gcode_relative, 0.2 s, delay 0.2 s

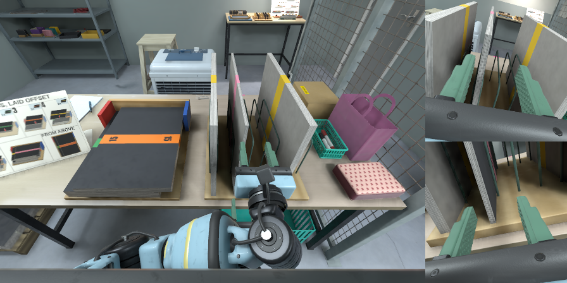R 415 -104 66, 100 0 1, 0 -100 -1, 50. L 411 -103 354, 100 -1 1, -1 -100 0, 50. Base. Head 0 45. Camera 111 -1 674, 71 0 -70, 0 -100 0

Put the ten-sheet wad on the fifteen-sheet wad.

M100 (base) 2.6 -27.5 0.0
